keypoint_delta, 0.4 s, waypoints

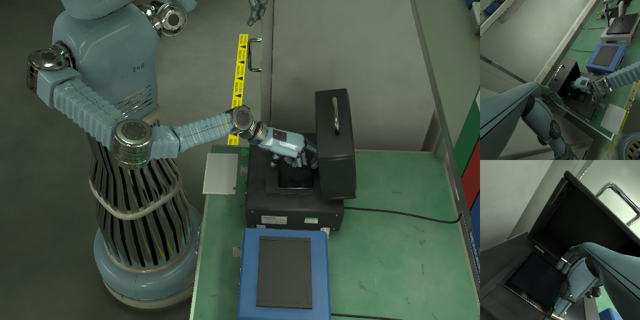R 139 1181 1033, 5 100 -1, 100 -5 -7, 98, tips 15 21 126, 25 136 127, 7 136 126, -10 63 71, -20 61 63. L -36 784 1226, -37 91 20, -79 -42 44, 108, tips 16 -23 126, 25 -155 127, 6 -155 127, -11 -156 122, -28 -156 103. Camera 2115, -2 75 66, 100 2 0

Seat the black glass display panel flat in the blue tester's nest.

R500501500504500500495502500t500494498i500491501m500497501r500500500l501500500 L500500500m500500500r500500500
